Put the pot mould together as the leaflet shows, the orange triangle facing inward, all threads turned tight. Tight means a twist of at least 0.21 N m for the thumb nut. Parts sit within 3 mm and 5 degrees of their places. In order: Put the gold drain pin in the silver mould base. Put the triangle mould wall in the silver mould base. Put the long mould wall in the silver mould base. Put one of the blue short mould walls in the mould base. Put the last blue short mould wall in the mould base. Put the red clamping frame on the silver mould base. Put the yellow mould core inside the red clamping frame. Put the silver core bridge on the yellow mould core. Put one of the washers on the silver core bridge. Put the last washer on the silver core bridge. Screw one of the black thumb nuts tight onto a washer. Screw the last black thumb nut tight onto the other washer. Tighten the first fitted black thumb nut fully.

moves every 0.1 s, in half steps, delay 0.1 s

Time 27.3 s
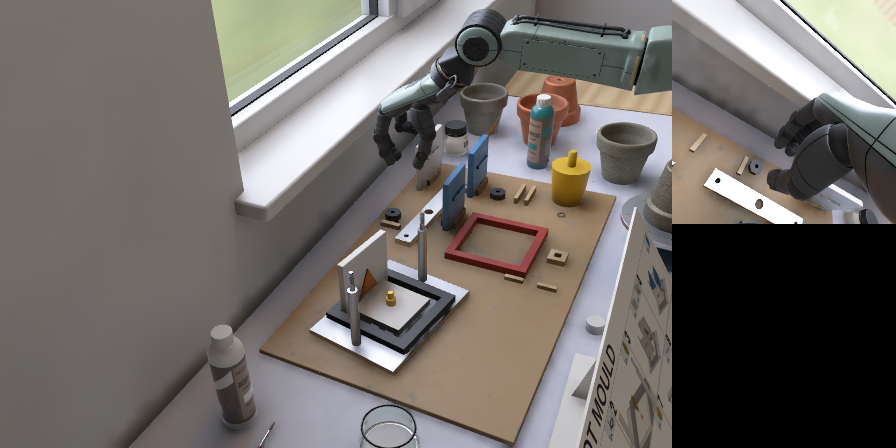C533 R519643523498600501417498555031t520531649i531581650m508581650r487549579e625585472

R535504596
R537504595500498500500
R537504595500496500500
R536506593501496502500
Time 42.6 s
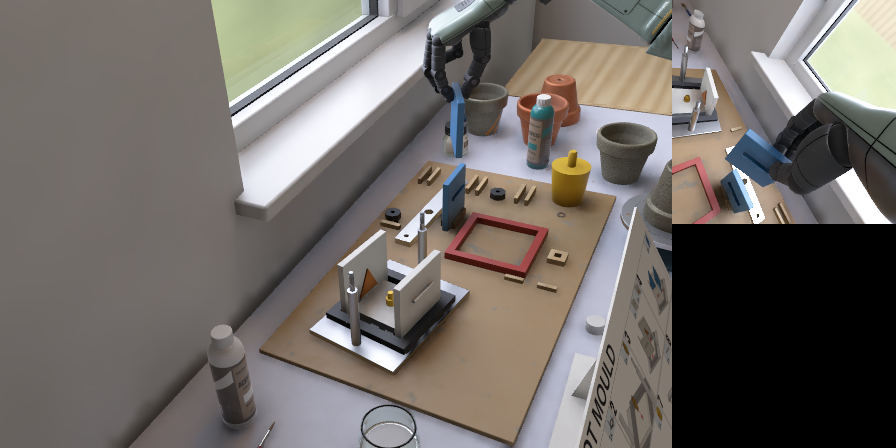C533 R537611515497600500401497488007t520541648i530568649m508566650r487552567e632586476

R454486420498460501500
R454490420498460501500t500518494
R452494420498462501500
R454500420498462501500
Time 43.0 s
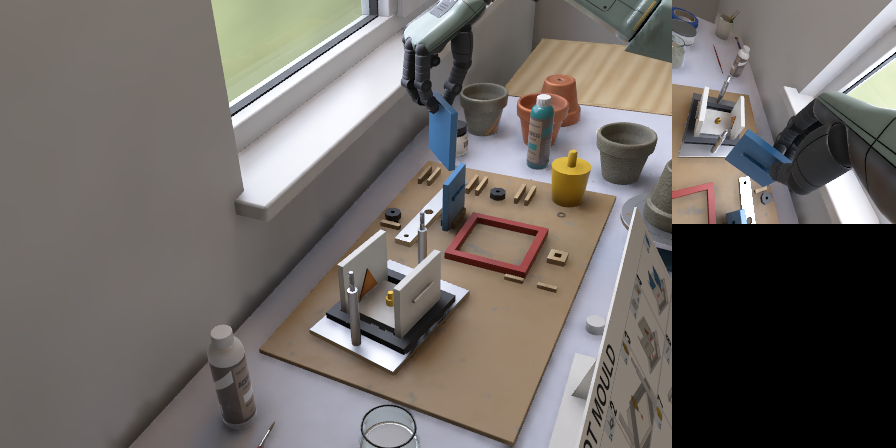C533 R528609500497600499407497463007t520541648i530568649m508566649r487552567e625584476

R454506420498462501500
R454514420498462501500
R456530421498462501500
R458544424498464501500
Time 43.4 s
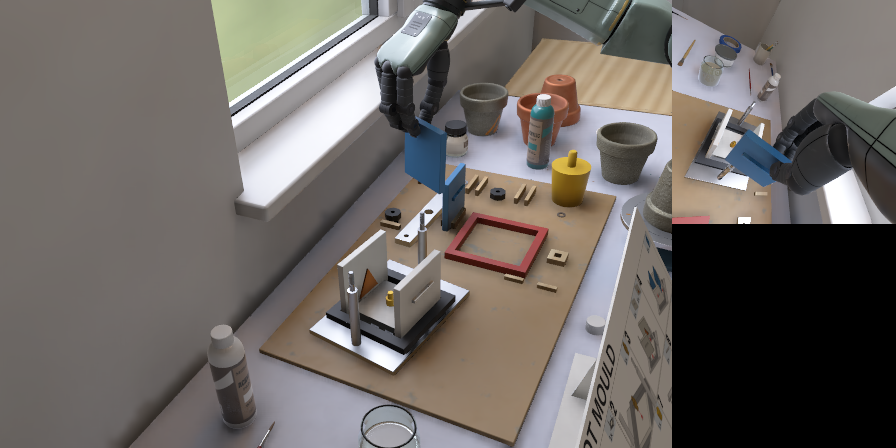C533 R518610482498600498422497438007t520541648i530568649m508566649r487552567e615580475

R467554442498472501500
R478556462499482503500
R490546480499492503500
R497530493
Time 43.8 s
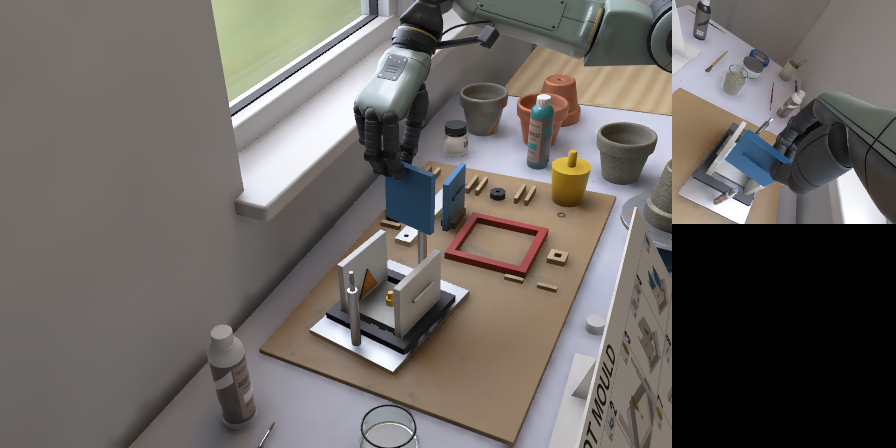C533 R510623469499600497437497422007t520541648i530568649m508566649r487552567e608577473

R500514500
hold
hold
hold
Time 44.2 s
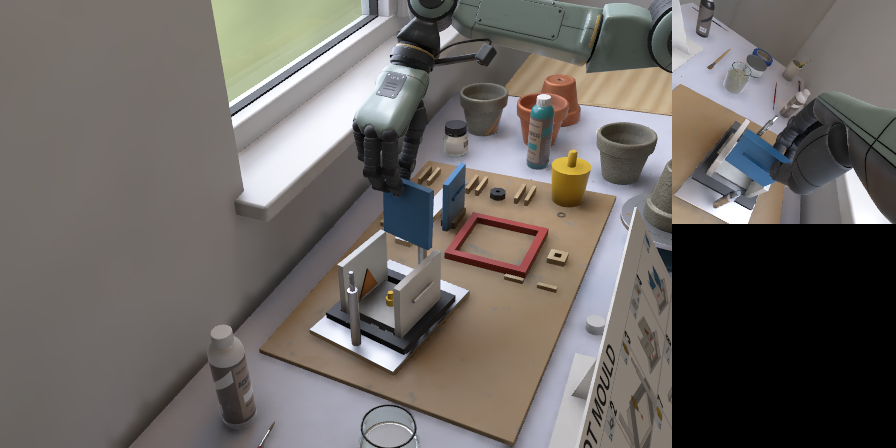C533 R510626468498600497437496422007t520541648i530568649m508566649r487552567e608577473

R498500501501490497500
R496500500501484493500
R494500500500490496500
R497504499499496498500
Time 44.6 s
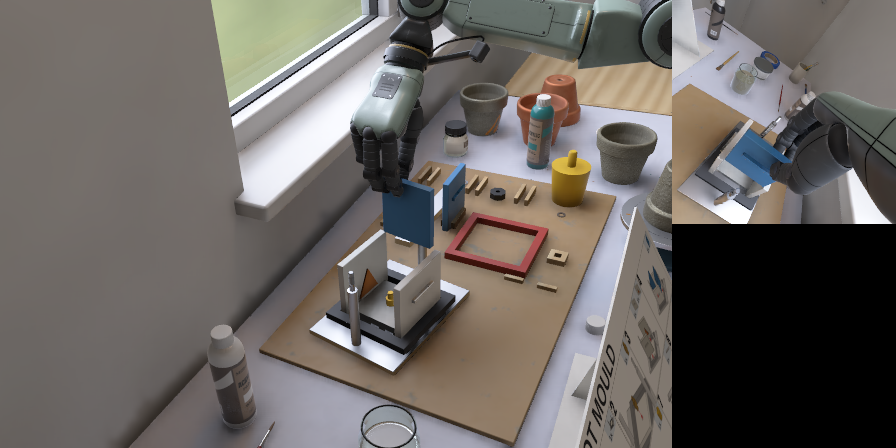C533 R510626468501600498443499418007t520541648i530568649m508566649r487552567e604575474

R500510500
R502520499
R502540499
R500556500
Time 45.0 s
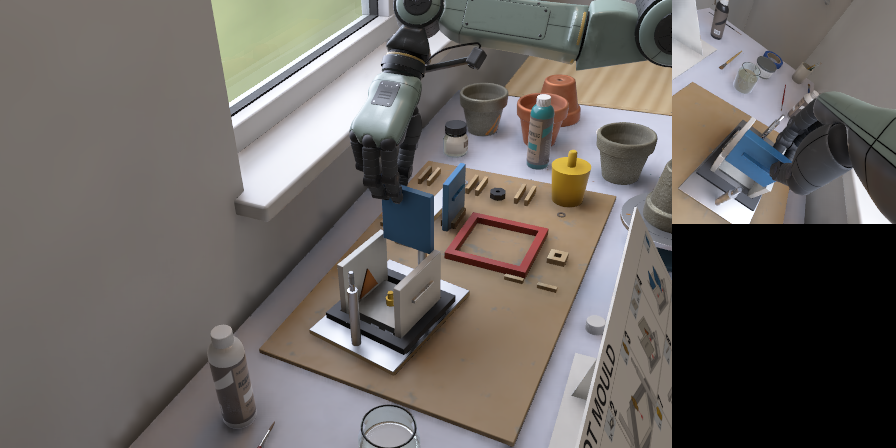C533 R510631468501600497444498417007t520541648i530568649m508566649r487552567e604575474

R500566500
R500570500
R503560501
R503544501
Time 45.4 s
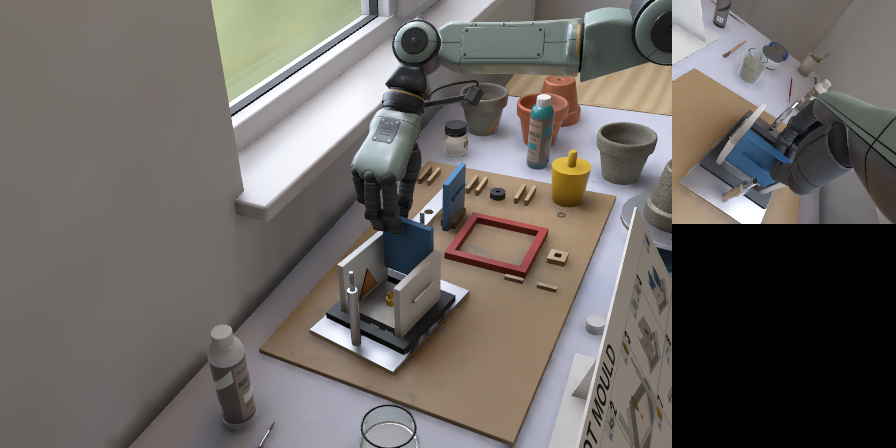C533 R510646468502600497444499417007t520541648i530568649m508566649r487552567e603574474

R500532500
R500524500
R500518500
R500514500
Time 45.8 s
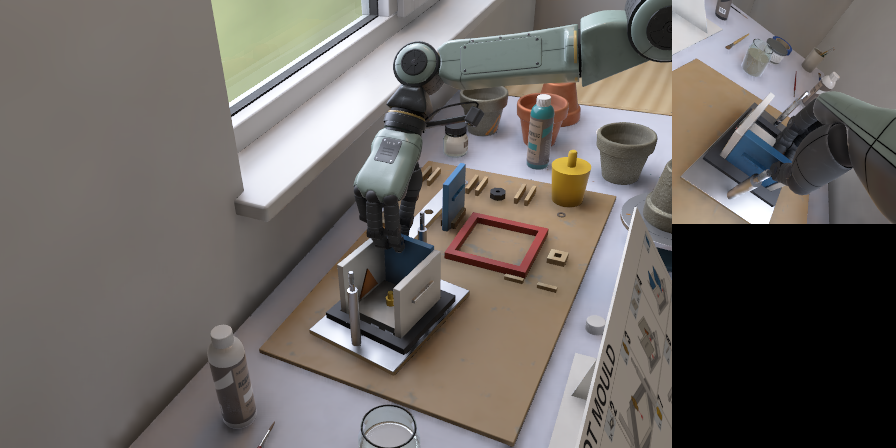C533 R510652468501600497443498418007t520541648i530568649m508566649r487552567e602573474

R500508500
hold
Rt499519493i499492497m499490495
hold
Rt499514496i499494498m499493497
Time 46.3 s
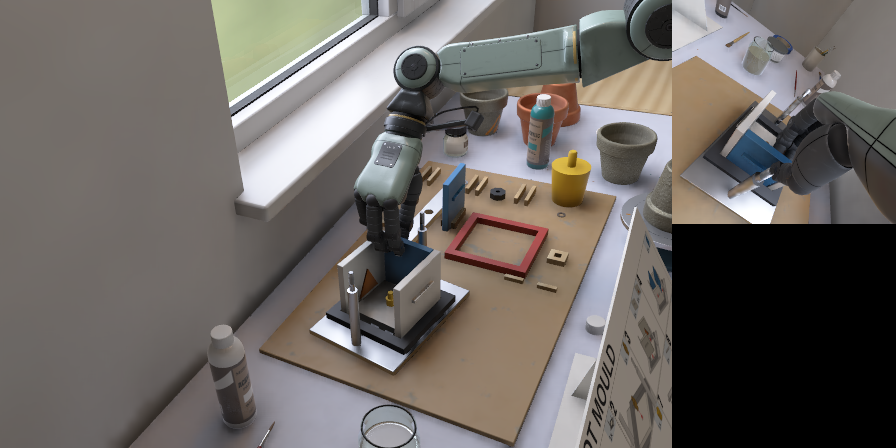C533 R510653468501600497443498418007t520541648i530568649m508566649r487552567e601573475

Rt500505499i500498499m500497499
Rt500499500i500501500m500501500
R500500500
R500498500t500499500i500501500
R500488500m500501500
R500472500t500498500i500503500m500503500
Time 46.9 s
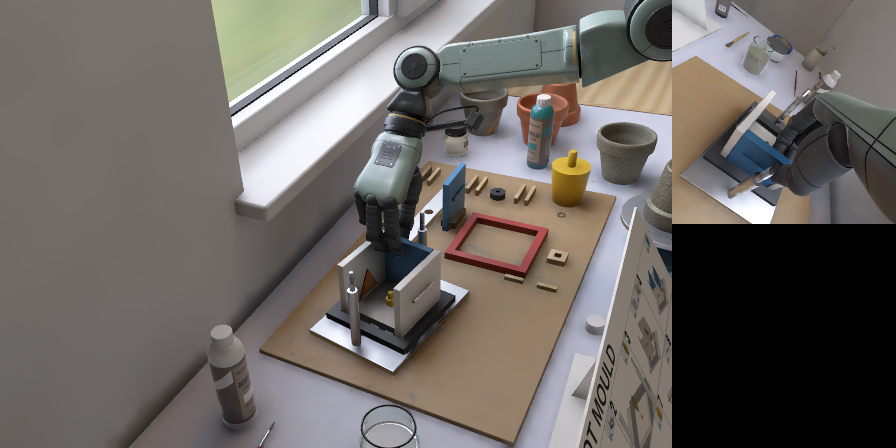C533 R510653468501600497443498418010t520539648i530569649m508568650r487552567e601573474

R500452500t500493500i500507500m500509500r500498503
R500438500t500491500i500510500m500512500r500497507
R503442503500504500500t499494500m500510500r500497508
R507456512500510500500t499498500i500505500r500499507
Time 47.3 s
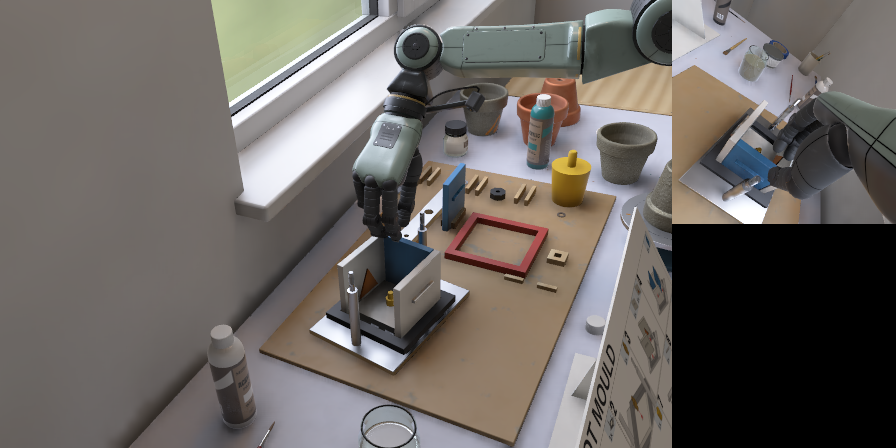C533 R510643468501600497443498418024t520533648i530576649m508576650r487550571e604574474

R519472535500526500500r500499505
R532484556500544500500
R543496573500556500500r500500502
R549504582500564500500
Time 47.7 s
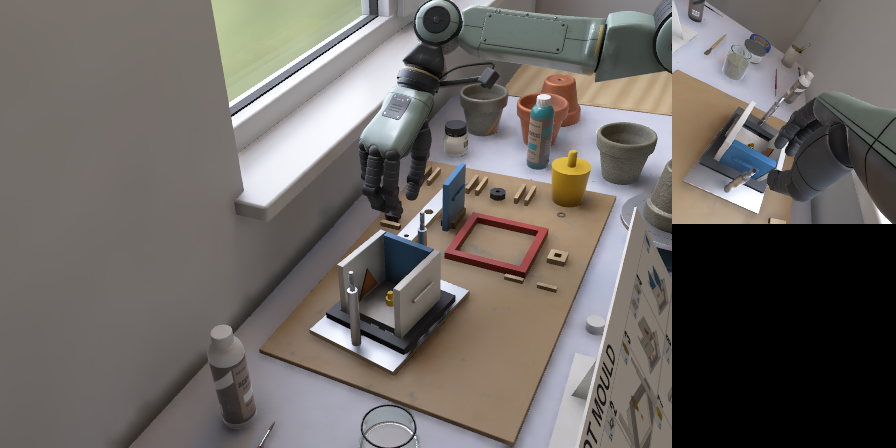C533 R513636476500600498428498430031t519531648i530581649m508581650r487548579e613580473

R550512585500568500500
R550516585501568502500
R549518588503568501500
R549520588503570501500
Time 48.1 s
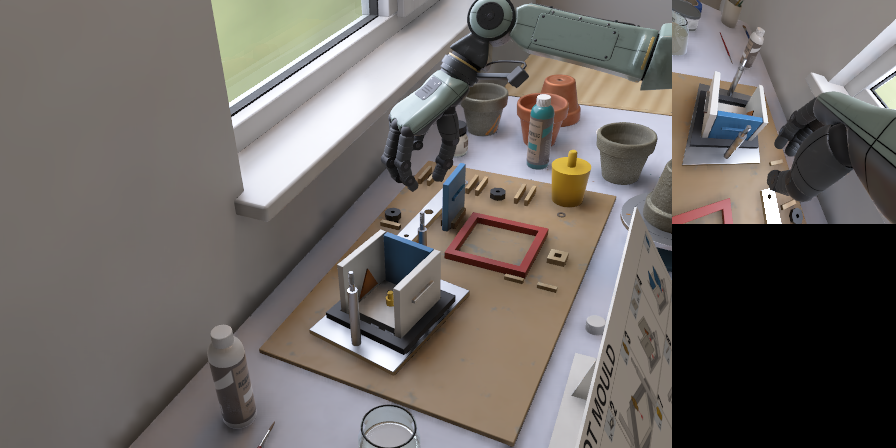C533 R524638494498600497404497473032t519531648i530581649m508581650r487549580e631586471

R549522586503570501500
R547524582504566500500
R542524571504556498500
R533522558504546498500
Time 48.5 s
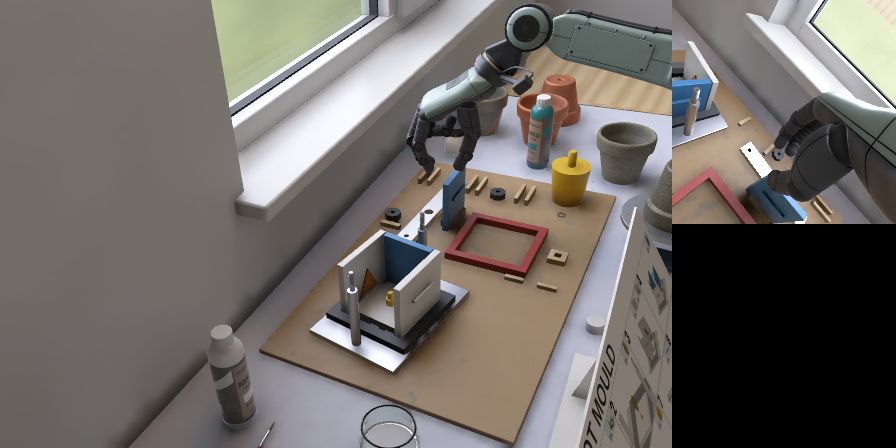C533 R535642512496600499403497524032t519531648i530581649m508581650r487549580e642589467

R522520538504532498500
R513514521503518501500
R506508510502508499500
hold
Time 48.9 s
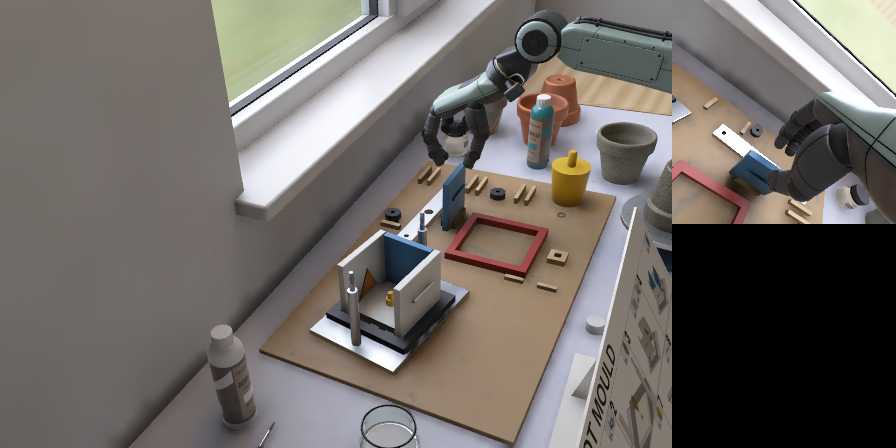C533 R541646522496600501413496548032t519531648i530581649m508581650r487549580e644589466

R498500501502500499500
hold
R500502500t500501500m500499500
R501510497t500504500i500497500m500495500
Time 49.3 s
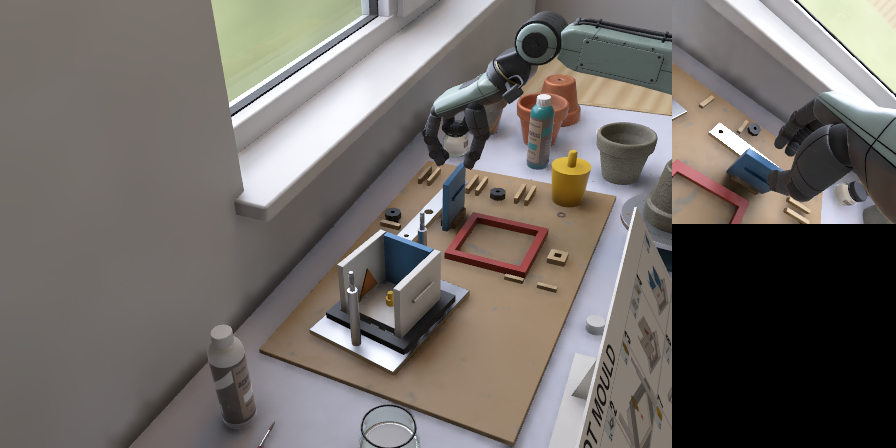C533 R540646522497600502413497549031t519531648i530581649m508581650r487549580e644589466

R501520497500502500500
R499524498t500504500i500497500m500495500
R499524498t500503500i500497500m500495500
R500524500500502500500t500503500i501497500m500495500
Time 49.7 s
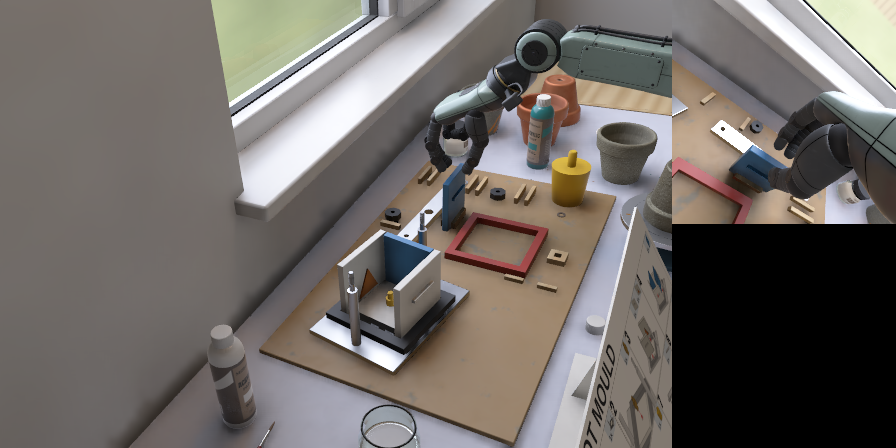C533 R541650522497600502413497549024t519535648i530578649m508576650r487549580e644589465

R500522500t500503500i501497500m500495500
R500516500t500503500i500497500m500495500
R500510500t500503500i500497500m500496500
R500506500t500503500i500496500m500497500
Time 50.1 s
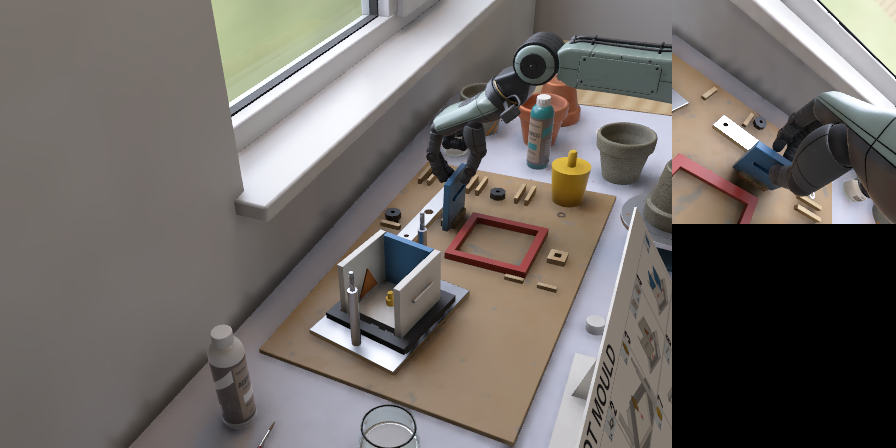C533 R540655522497600502414497550014t520539648i531574649m508569650r487549580e644589466

R500504500t500499500m499500500
R500504500i500496500
R500504500i500496500
R500504500t500505499i499499500m500497499
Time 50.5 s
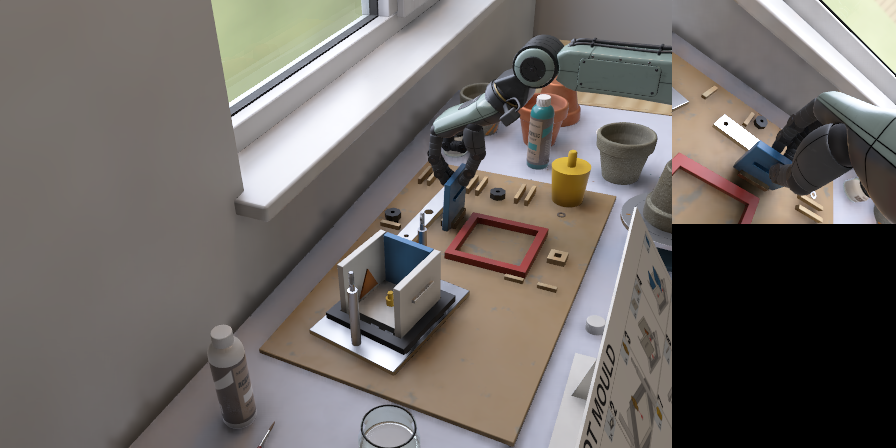C533 R540655522497600502414497550012t520538648i531570650m508569650r487549580e644589466

Rt501517495i498495498m500491496r500500497
R500502500t503528490i498490495m500487493r500500496
Rt503528489i498488495m499486493
R500490500i498488495m499485493r500500497
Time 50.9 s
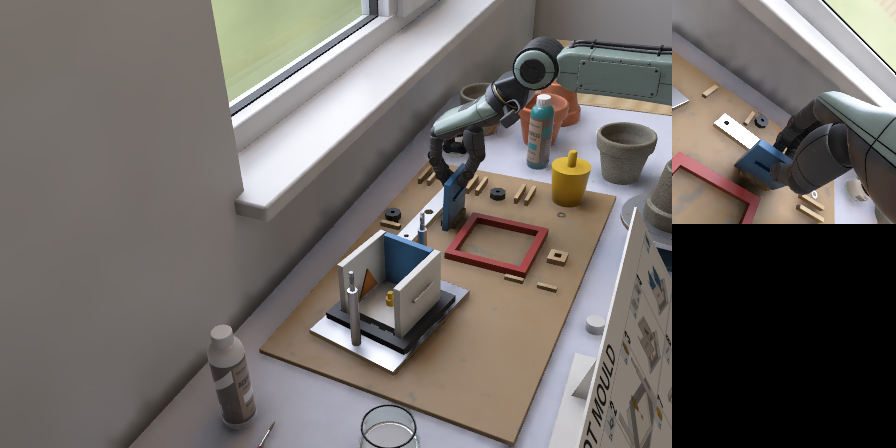C533 R540656522497600502414497550007t520542648i530568649m508568649r487549577e644589466

R500474500t503526490r500500497
R500446500t503525490m499486493r500500497
R500426496t502524491i498489496r500501497
R499414481500504500500t502523492i498490497m498487494r500501497
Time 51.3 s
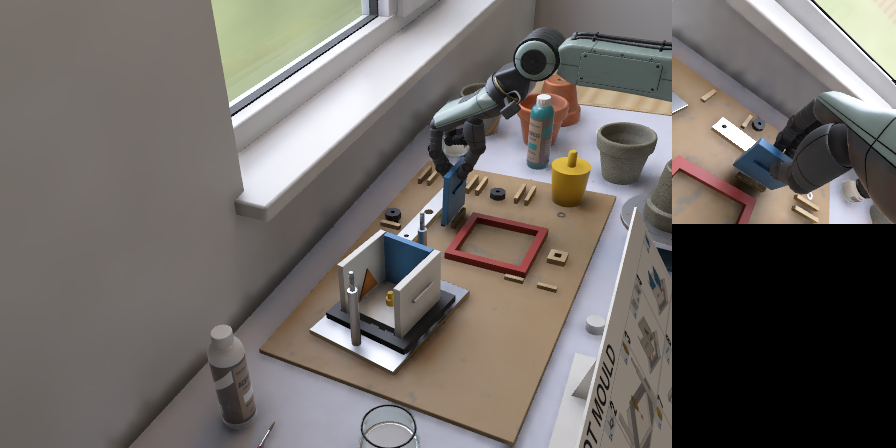C533 R540648522497600502414496550006t520542648i530568649m509567650r487549573e645589465

R497412460500510500500t502522492m498488494r500501497
R493424436500516500500t501520493i499491496r500501497
R490438418499522498500t501519493i499491496m498489494
R490452407499524498500t501518494m499489495r500501498
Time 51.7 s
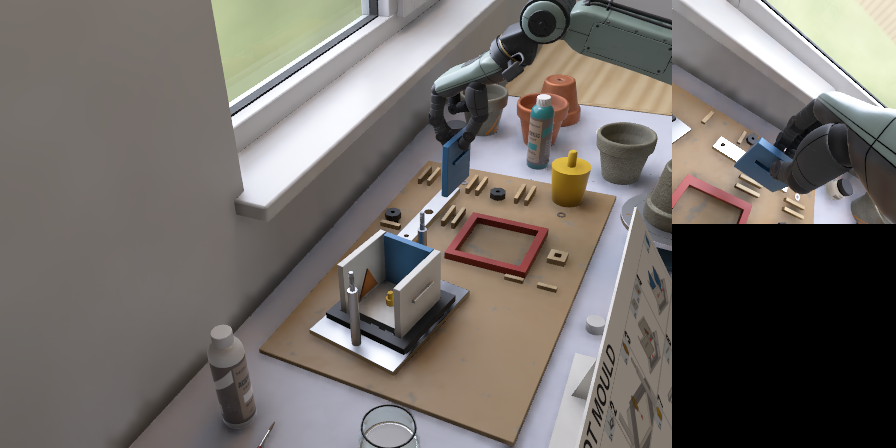C533 R540632514496600503417496556006t520542648i530568649m509567650r487550569e646590463

R487464401499524498500i498492497r500501499
R488474399497526499500
R488480397498528501500
R487488395500526500500
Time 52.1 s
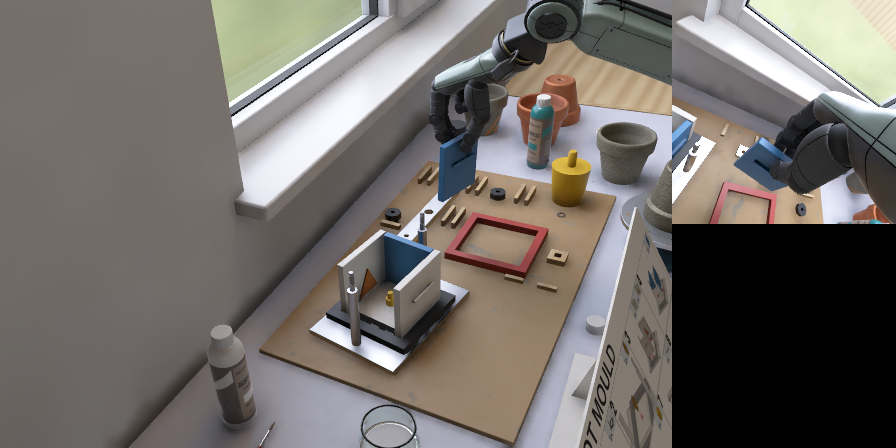C533 R537624493497600503430496571007t520542648i530568649m509567650r487551567e646590460

R486494393499526498500
R486498393497526499500
R486504393497526499500
R489510394497528499500
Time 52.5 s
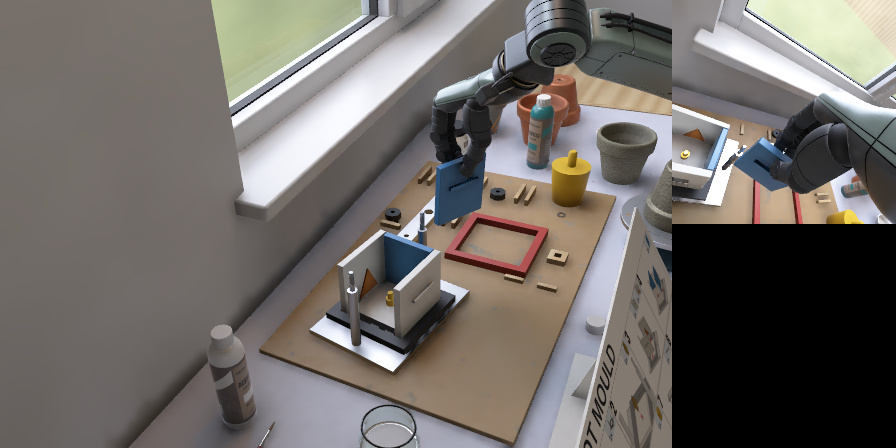C533 R534622470497600504445495584007t520542648i530568649m509567650r487551567e638589456

R490516396499528498500
R488524397499526498500
R488530399497524499500
R489540405497524499500
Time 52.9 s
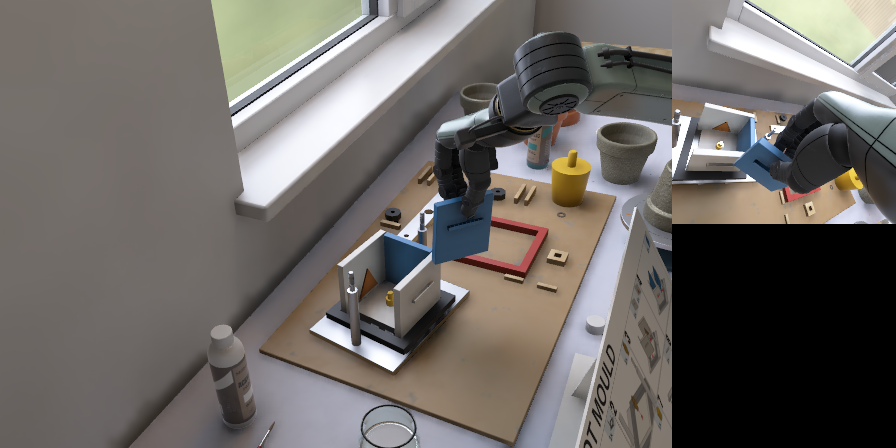C533 R531627445498600504466496594007t520542648i530568649m509567650r487551567e624584445

R489550411497522499500
R491562426498518501500
R494572444498514501500
R497574467497508499500
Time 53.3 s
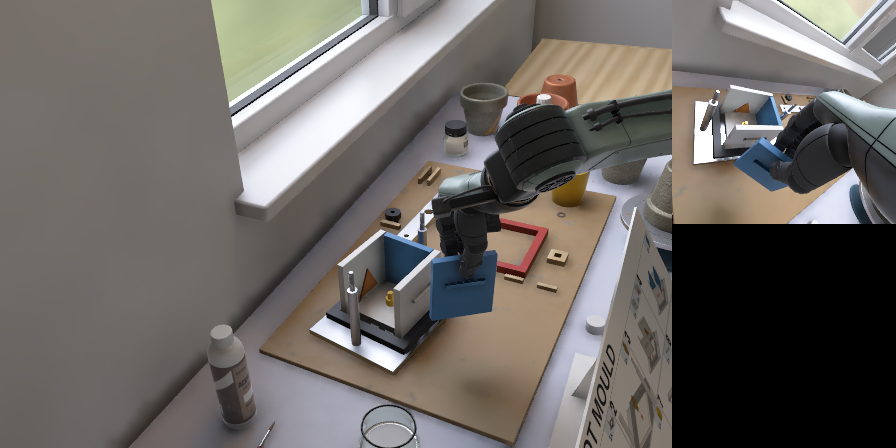C533 R529639427499600504481496598007t520542648i530568649m509567650r487551567e614578435

R499566487
R501548497t500519493i500492497m498489494
R500528500
R500510500
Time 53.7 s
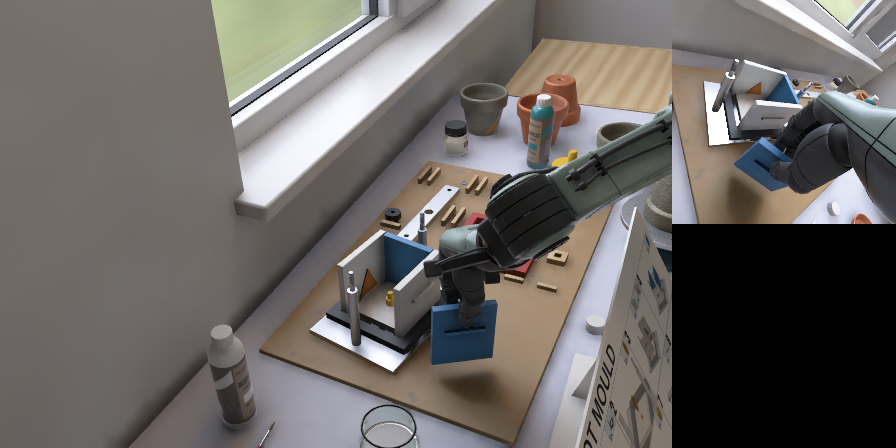C533 R529652424500600504484496599007t520542648i530568649m508567650r487551567e612577433

hold
hold
R499502503497494499500
R498504505495490498500
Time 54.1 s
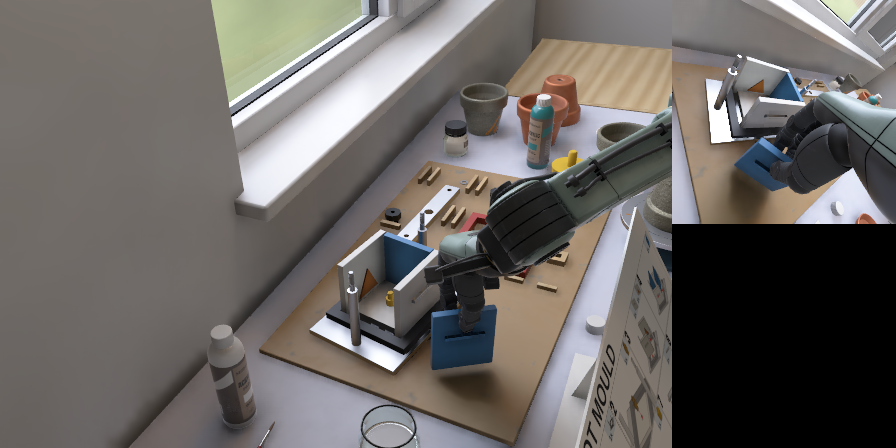C533 R529653424500600503483497599006t520542648i531568649m507567650r487551567e612577434

R500508504497492499500
R501512502
R502514499
R500510500
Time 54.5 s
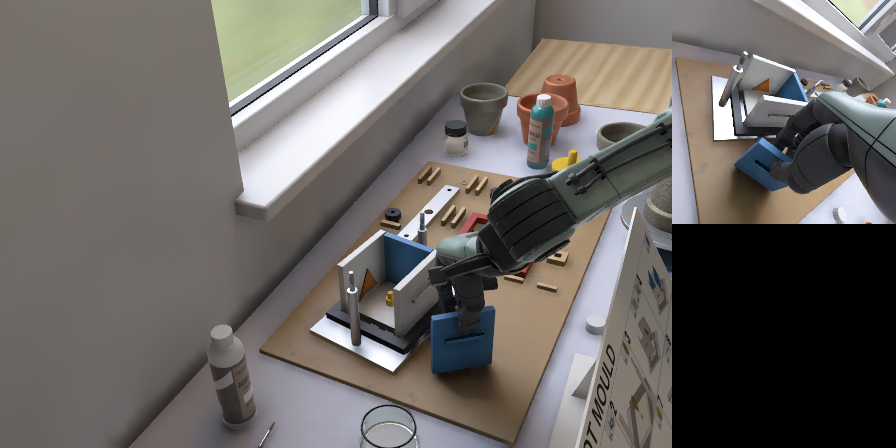C533 R529655424500600501478499598006t520542648i531568649m507567650r487551567e613578434

R500504500
hold
Rt500520492
hold
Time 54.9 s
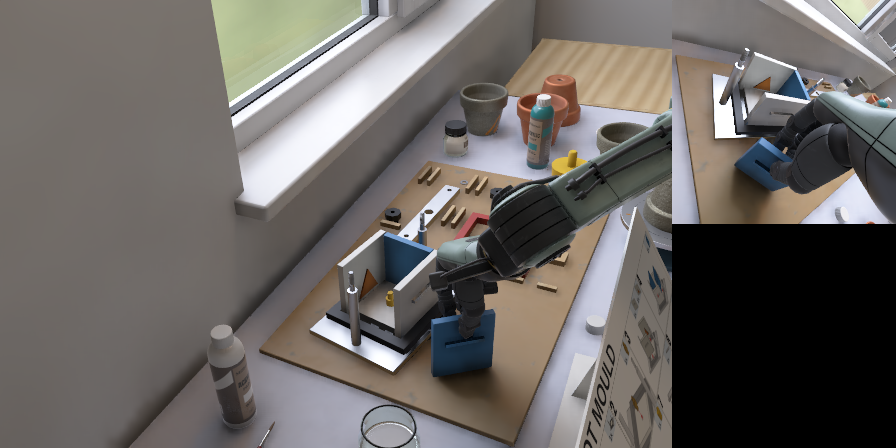C533 R529656424500600501478499598006t520542648i531568649m507567649r487551567e612577434

R500502500t500515495i499494498m500491496
Rt500505499i500498500m500497499
R500500500t500500501i500501500m500501500
R500498500t500499500
R500496500i500501500m500501500
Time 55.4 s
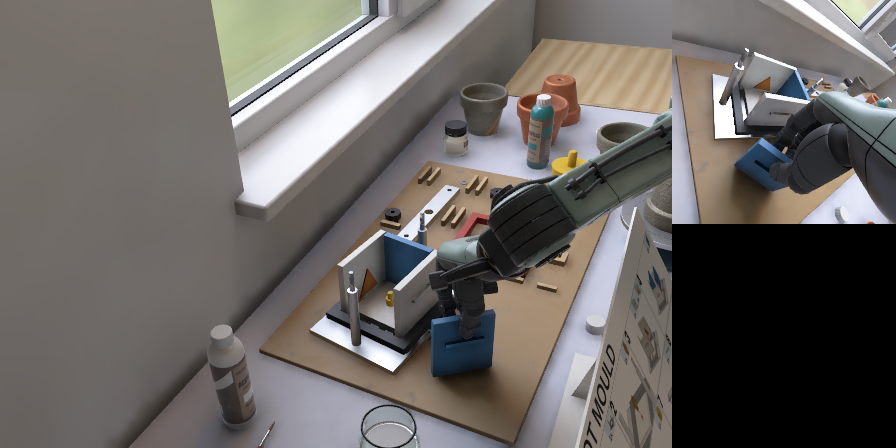C533 R529656424500600501478499598010t520540649i531570649m507569650r487551567e613577434

R500486500t500500499i500501500
R500474500t500498500i500503500m500503500
R501466502t500493500i500507500m500510500r500499503
R501466502500496500500t500490500i500509500m500512499r500497507
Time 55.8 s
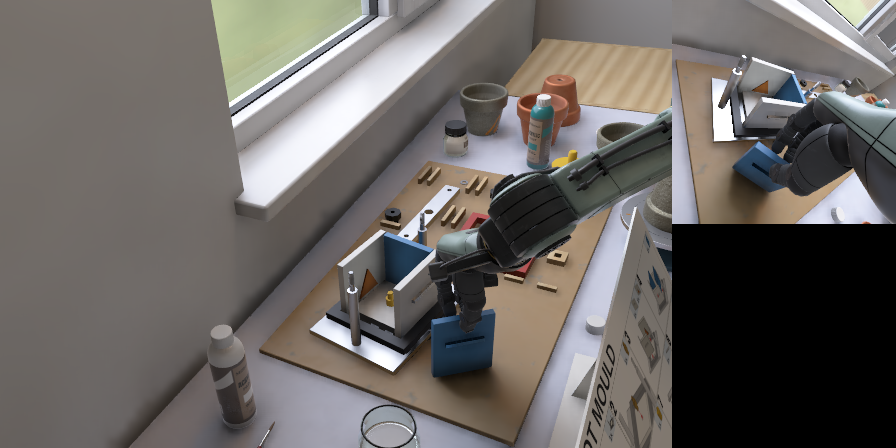C533 R529652424500600501478499598014t520539648i531572649m507571650r487551568e613578435

R498476501500482500500t500494501m501509500r500497508
R497488499500466500500i499504500r500499507
R497494499500450500500r500500505
R496494500500436500500
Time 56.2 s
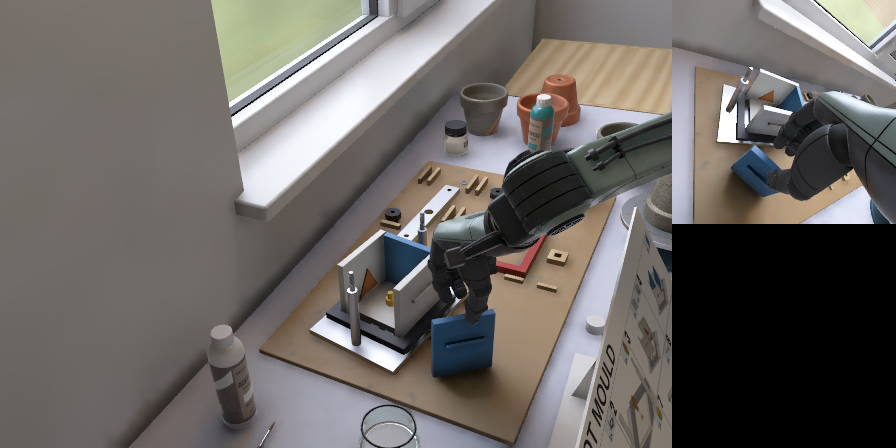C533 R528648424500600501461499592031t520531649i531580649m508581650r487548577e618581437

R496494500501432502500r500500502
R496496500501430502500i500501501
R495498498501430502500
R495498498499432503500
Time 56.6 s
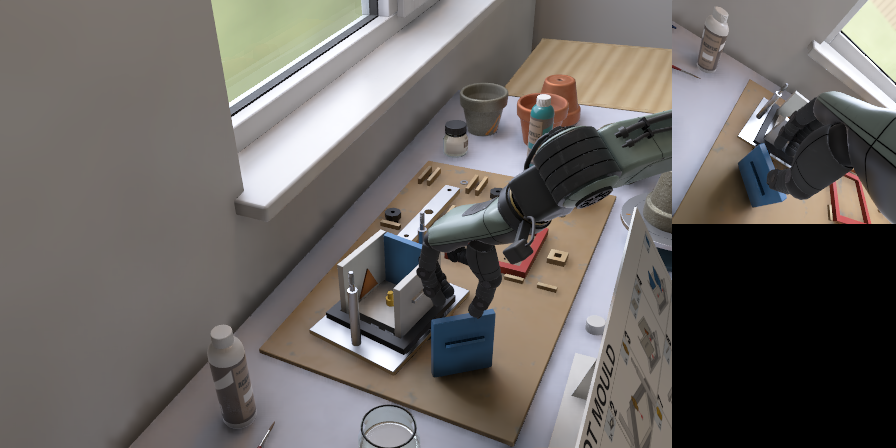C533 R527646424500600502416499555031t520531649i530581650m508582650r487548579e633587447

R496498500499436503500
R496498500498442501500
R496498500498446501500
R496498500499448503500
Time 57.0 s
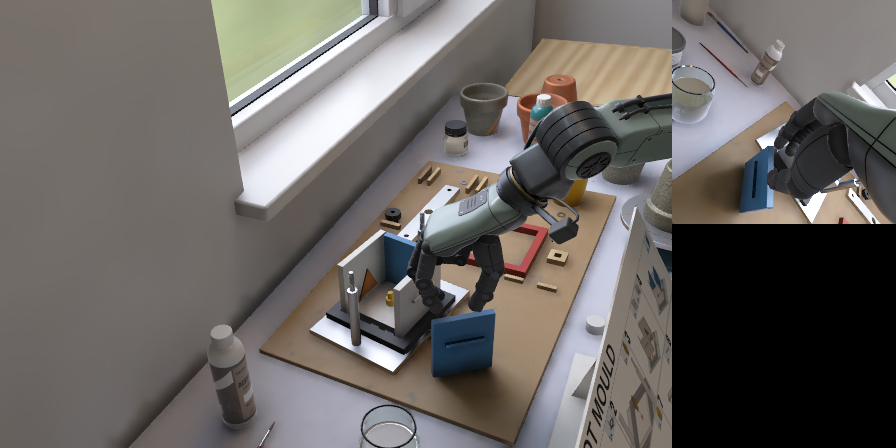C533 R526646423499600501401498512031t520531649i530582650m508582650r487548579e639589452

R497500499498448501500
R496500500498450501500
R494498500498450501500
R496498500498450501500
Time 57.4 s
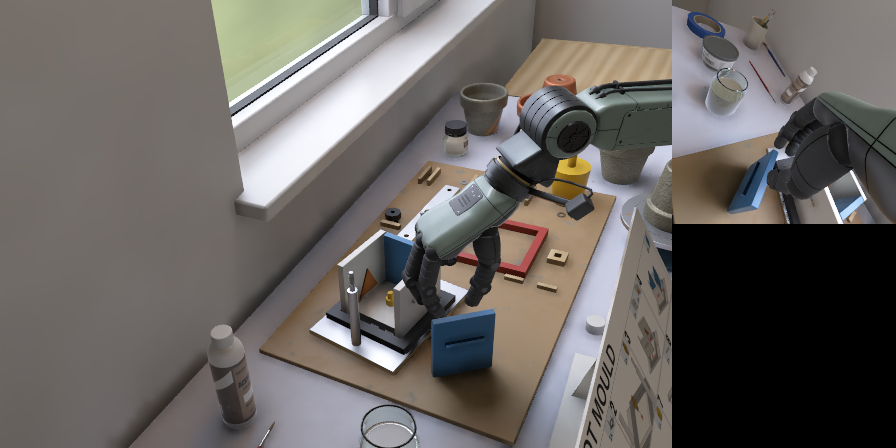C533 R525646423498600500404498473031t520531649i530581650m508582650r487548579e638589454

R496500500498448501500
R496502500499448498500
R496500500499446498500
R496498500497442499500
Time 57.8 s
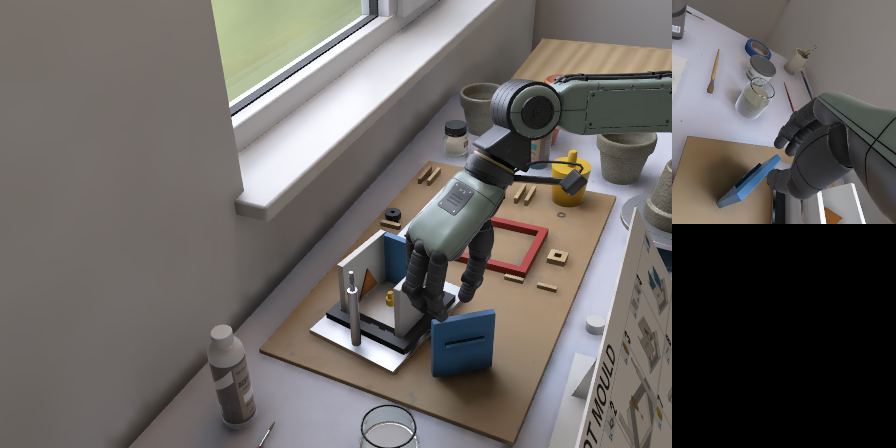C533 R524646423498600499419498442031t520531649i530581650m508582650r487548579e634588455

R496500500498440501500
R494500500500436500500
R496500500499432498500
R493500499499430498500
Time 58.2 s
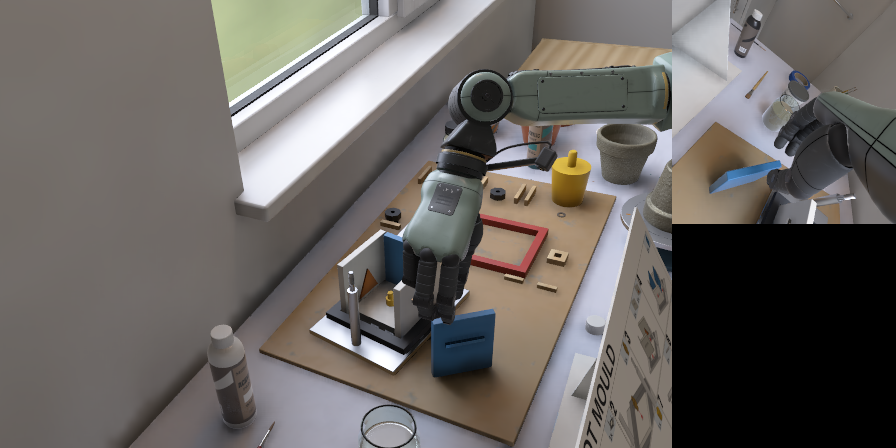C533 R523646423497600498454497411031t520531649i530581650m508582650r487548580e622584457

R493502499499430498500
R496502500501438497500
R497500499501450497500
R497500499501464497500
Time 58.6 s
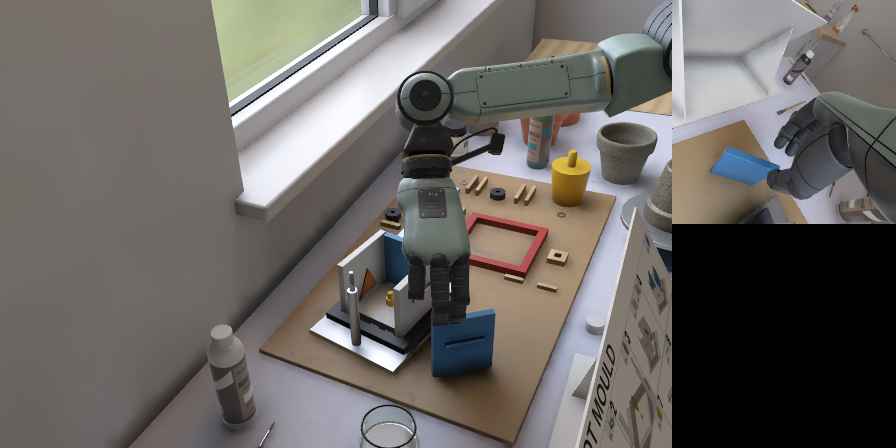C533 R522646423499600497502497400031t520531649i530581650m508582650r487548580e604576457

R498502501499478498500
hold
hold
hold
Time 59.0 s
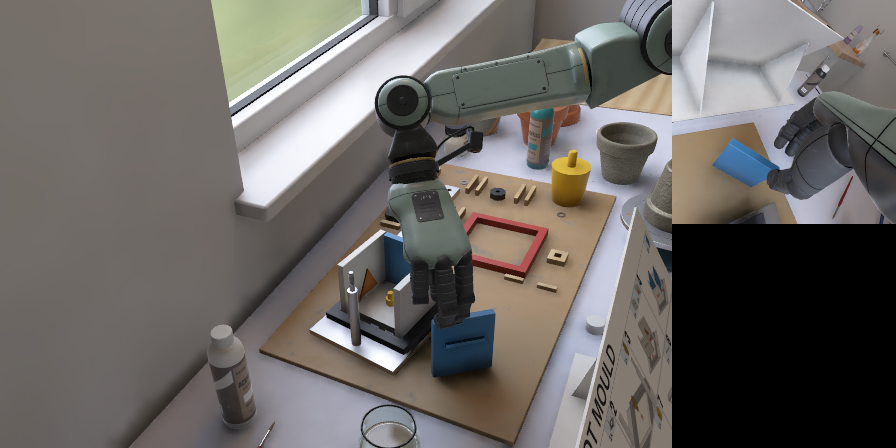C533 R522646423500600496516496401031t520531649i530581650m508582650r487548580e595570457

R500498500
hold
Re502516499
Re506530500
Re506538500
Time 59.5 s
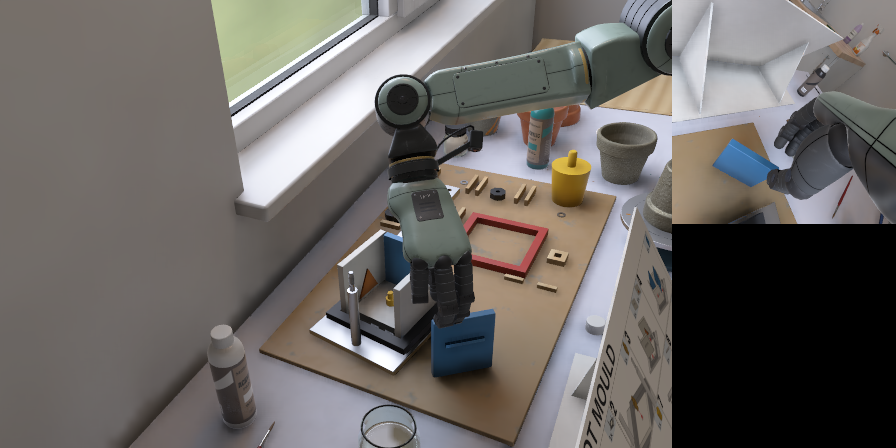C533 R522646422500600496515496401031t520531649i530581650m508582650r487548580e596573457

Re506540500
Re504540498
Re502538499
Re500532500
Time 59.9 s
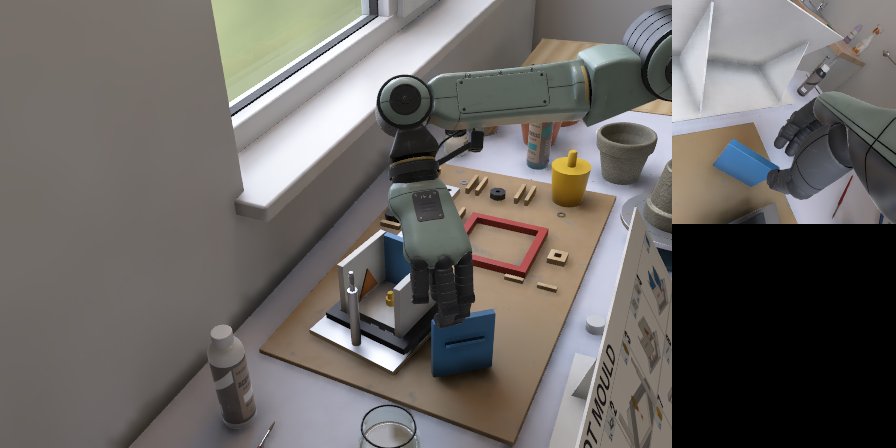C533 R522646422500600496515496401031t520531649i530581650m508582650r487548580e597582457

R500500500e499526498
R500502500e497516499
Re497508499
R500500500
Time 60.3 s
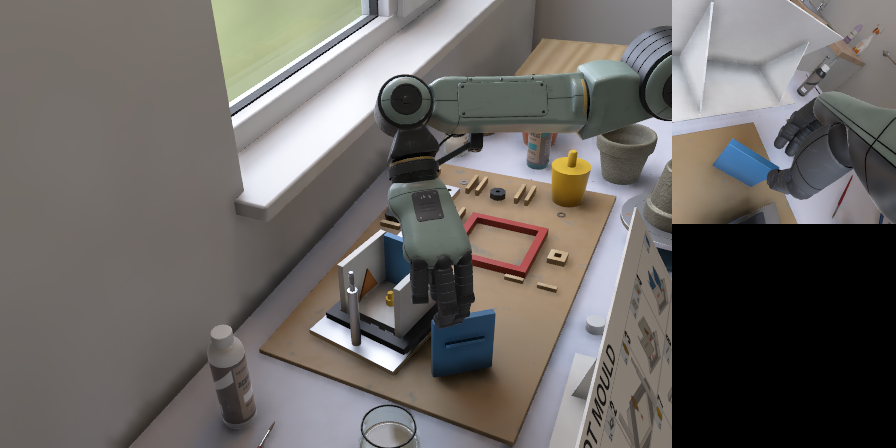C533 R522646422500600496515496401031t520531649i530581650m508582650r487548580e598586457

hold
hold
R500510500500498500500t500503500i500498500m500499500
R501520502t500506500i500494500m500496500
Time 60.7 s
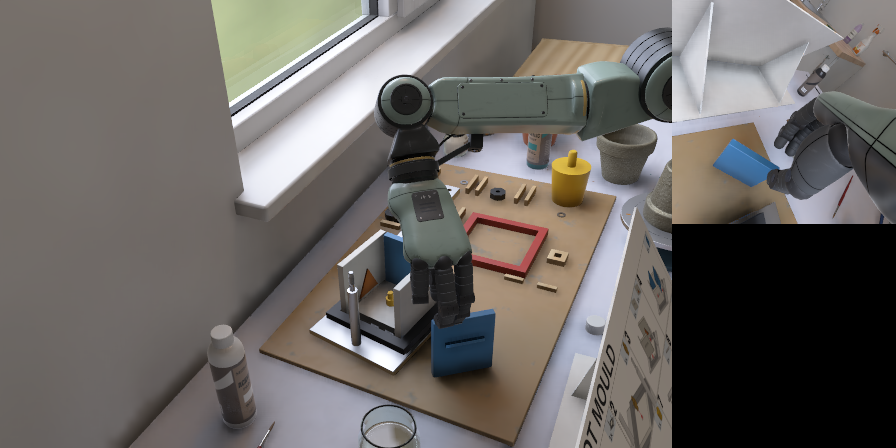C533 R522646422500600496515496401031t520531649i530581650m508582650r487548580e598586457

R501524502502498499500t500506500i500494500m500495500
R501524502t500506500i500493500m500495500
R501522502t500506500i500493500m500495500
R503520501t500505500i500493500m500495500
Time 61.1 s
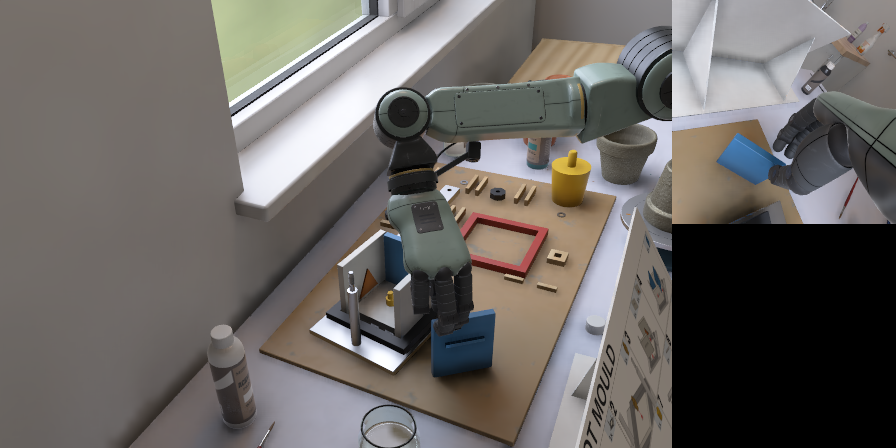C533 R522651423501600497517497401019t520538649i530575650m508577650r487548580e597586456

R500516500t500506499i500494499m500495500
R500512500t500501499i500498499m500495500
R500508500t500502499i500497499m500498500
Rt500511497i499493498m500497498r500500499
